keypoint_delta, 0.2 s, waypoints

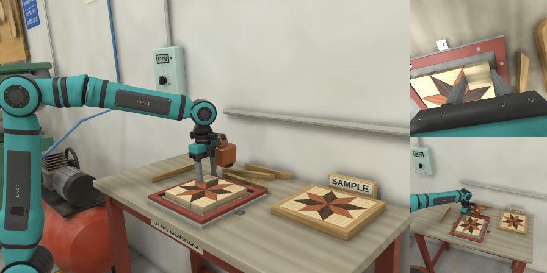R -21 392 1099, 0 100 0, 75 0 66, 53. Camera 1291, -2 22 97, 100 7 0

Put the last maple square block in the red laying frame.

R500500500491500493508500508
